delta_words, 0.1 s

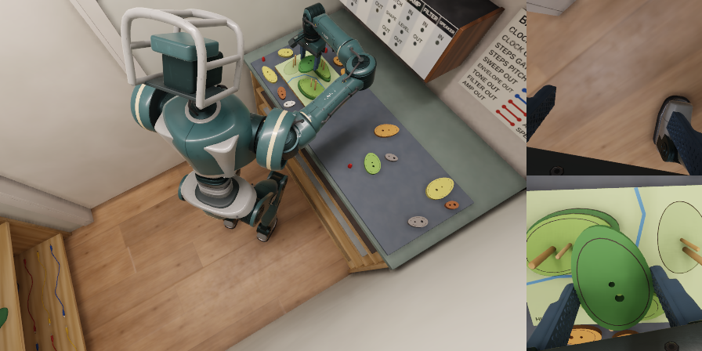R 124 846 860, 0 100 0, -64 0 77, 69. L -510 1433 694, 0 100 1, 93 1 -36, 110. Base. Camera 1773, -8 92 38, 100 8 0

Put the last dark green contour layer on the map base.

R left 6 down 3 away 9 close 11 B500500500
